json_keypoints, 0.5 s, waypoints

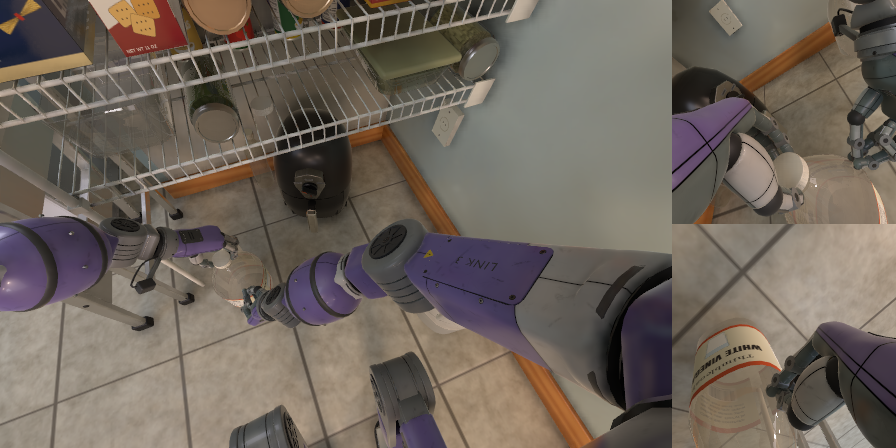R 501 128 200, 83 40 -38, -51 31 -80, 0, tips 16 46 117, 26 48 125, 5 47 124, -10 42 60. L 572 155 291, 1 0 -100, -19 98 0, 36, tips 15 -20 124, 24 -71 125, 7 -71 125, -10 -41 59. Camera 251 -23 921, 44 -16 -88, -35 -94 0
{"right": {"points": [401.1, 79.5, 245.9, 506.2, 124.6, 208.3, 495.9, 130.9, 192.4], "thumb": [15.5, 46.2, 117.0], "index": [26.0, 48.2, 125.1], "middle": [5.2, 46.9, 123.9], "ring": [-10.3, 41.7, 60.1]}, "left": {"points": [570.7, 155.2, 411.2, 566.4, 182.4, 291.1, 576.9, 127.7, 291.3], "thumb": [15.2, -20.5, 124.3], "index": [24.2, -71.1, 125.4], "middle": [6.6, -71.2, 125.0], "ring": [-10.0, -40.6, 59.3]}}

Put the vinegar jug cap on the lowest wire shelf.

{"right": {"points": [403.3, 80.6, 243.5, 509.1, 125.0, 207.1, 499.0, 131.3, 190.9], "thumb": [9.9, 39.6, 119.3], "index": [28.0, 52.9, 126.6], "middle": [5.5, 50.0, 125.2], "ring": [-10.3, 41.6, 60.2]}, "left": {"points": [570.9, 154.5, 407.2, 553.7, 165.2, 287.2, 589.6, 144.8, 287.3], "thumb": [17.5, -48.9, 116.1], "index": [22.0, -56.9, 122.2], "middle": [6.1, -57.1, 120.3], "ring": [-10.0, -42.0, 56.5]}}
